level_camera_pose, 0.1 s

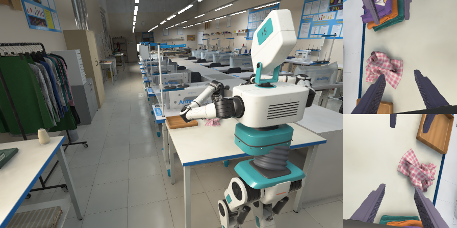R 503 523 1456, -38 87 32, -30 -44 85, 64. L 355 523 1405, 25 83 51, 30 43 -85, 64. Base. Camera 743, -2 37 93, 100 5 0
R626631614462587532470456585064 L589631601525583551530543415064 B500500500

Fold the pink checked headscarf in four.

R626631614463587532470456585064 L588631601525583551530543415064 B502500478
